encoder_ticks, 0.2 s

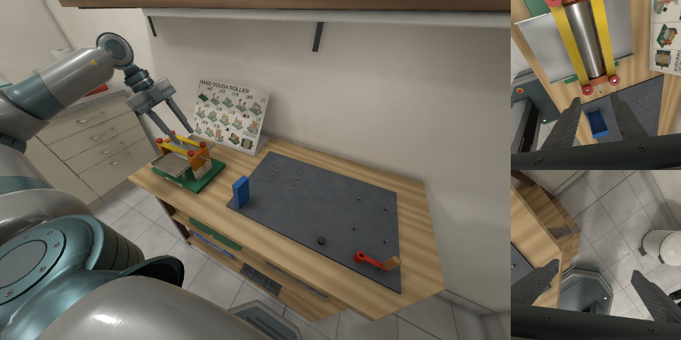R joints 70 80 -47 127 -78 111 -88, 405 -444 185, 0 0 -100, -69 -72 0, 128. L joints 93 91 -72 108 -65 94 103, 445 504 223, 15 -38 -91, 97 -11 20, 52. Torso joints 617. Base. Head 29 44. Camera 124 40 546, 63 35 -70, 49 -87 0
2844,2955,1516,3495,1160,3308,1048,128,3105,3082,1227,3276,1305,3112,3225,52,617,0,0,2048,2378,2550

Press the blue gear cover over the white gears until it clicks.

2840,2956,1518,3495,1158,3306,1047,128,3108,3010,1240,3413,1252,3134,3423,52,618,0,0,2048,2377,2550
